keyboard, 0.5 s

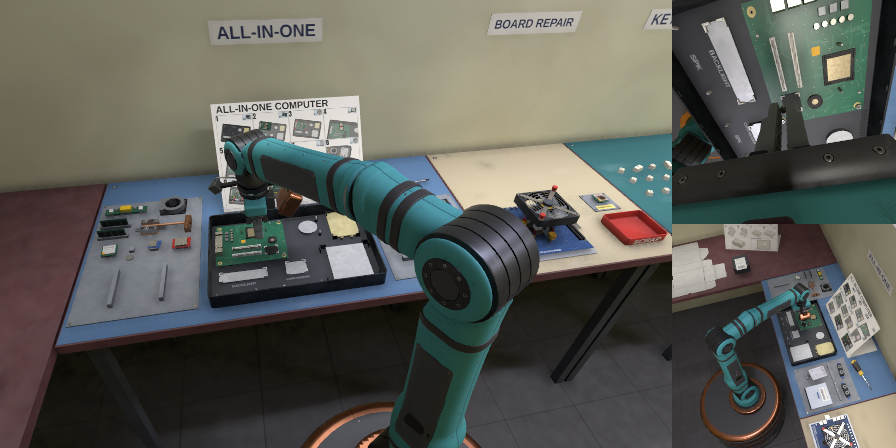R -167 702 780, 1 100 0, -21 0 98, 8. Camera 786, 2 65 76, 100 -3 0

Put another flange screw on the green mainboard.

> a69 f27 s26 x3
